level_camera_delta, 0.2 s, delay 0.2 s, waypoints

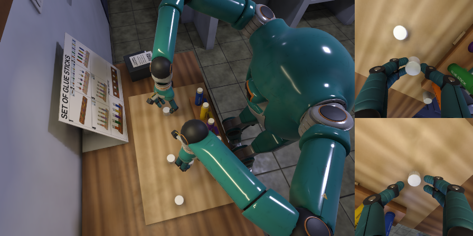R -59 717 457, 1 100 -1, -76 1 65, 40, tips 0 -29 146, 12 29 147, -12 28 147. L 35 694 213, -1 100 0, 73 1 68, 23, tips 0 20 145, 12 -19 147, -12 -19 147. Base. Camera 780, -1 87 49, 100 1 0

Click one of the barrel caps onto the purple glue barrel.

R500500500500500500501t500500500i500501500m500501500 L525464541500472499485t500487495i500512496m500511497 B500499500
